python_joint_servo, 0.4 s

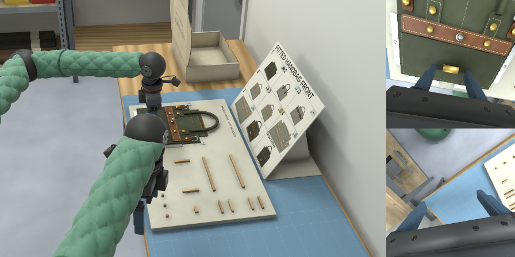R joints 109 23 -85 106 -69 97 -95, 637 75 248, 0 0 -100, 0 100 0, 110. L joints 125 103 -114 115 88 -103 -145, 492 704 47, 0 0 -100, 37 -93 0, 60. Torso joints 487. Base. Camera 865 -775 1101, -13 80 -58, 98 18 4
right.servo_j([1.909, 0.402, -1.481, 1.851, -1.212, 1.689, -1.656])
right.gripper.move(0.110)
left.servo_j([2.190, 1.806, -1.983, 2.015, 1.527, -1.799, -2.532])
left.gripper.move(0.060)
torso.move(0.487)
base.move(0.000, 0.000, 0.000)

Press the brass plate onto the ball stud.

right.servo_j([1.906, 0.402, -1.483, 1.853, -1.215, 1.687, -1.656])
left.servo_j([2.266, 1.730, -1.934, 1.942, 1.590, -1.907, -2.529])
torso.move(0.489)
